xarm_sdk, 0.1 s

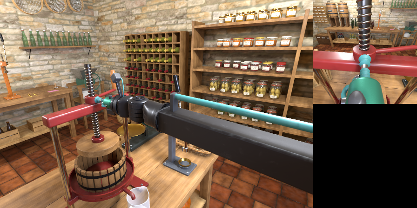R 997 852 1219, 63 77 2, 75 -62 24, 0. Camera 355 717 1403, 94 -12 -32, -13 -99 -2
arm.set_servo_cartesian([996.9, 852.2, 1219.3, 85.2, -76.0, 145.2])
arm.set_gripper_position(0)

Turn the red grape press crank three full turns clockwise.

arm.set_servo_cartesian([990.2, 859.0, 1219.2, 83.1, -76.5, 137.3])
